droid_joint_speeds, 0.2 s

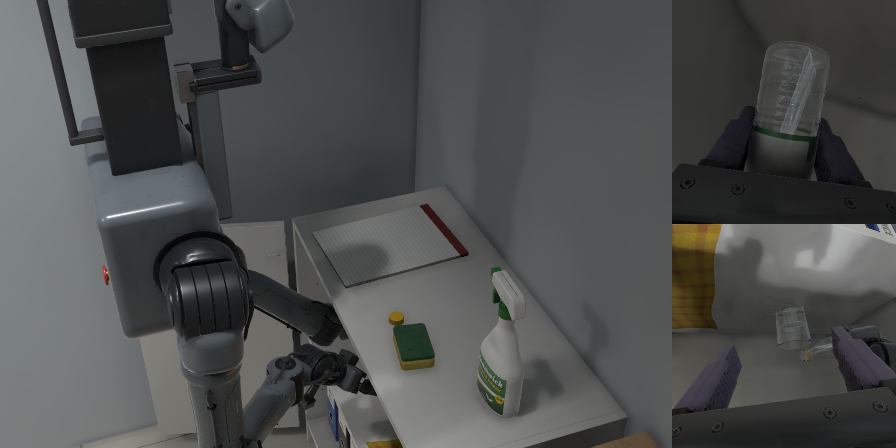R joints -5 7 -54 88 24 -35 5, 383 69 156, 63 32 -71, -46 89 0, 94. L joints 10 -3 -6 44 35 3 -69, 552 328 87, 75 48 -46, 38 25 89, 58. Torso joints 346. Base. Camera -56 -1197 1547, 24 77 -59, 95 -31 -3

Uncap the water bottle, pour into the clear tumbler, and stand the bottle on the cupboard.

[0.00, 0.00, 0.00, 0.00, 0.00, 0.00, 0.00, 0.00, 0.00, 0.00, 0.00, 0.00, 0.00, 0.00, 0.00, 0.44, 0.000, 0.000, 0.000, 0.00]
